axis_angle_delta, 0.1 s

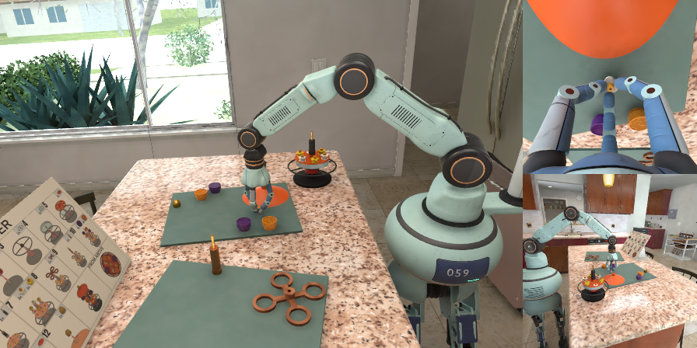R -157 -577 951, 0 0 -100, 70 71 -1, 14, tips 0 -14 146, 16 8 147, -13 6 147. Base. Camera 962 -502 1590, -91 -4 -42, -2 100 -6

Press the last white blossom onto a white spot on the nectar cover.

position: 0.0 0.0 1.3; gripper: 0.0; thumb: 0.0 1.3 -0.7; index: -1.9 -0.9 -1.1; middle: 1.9 -0.9 -1.2
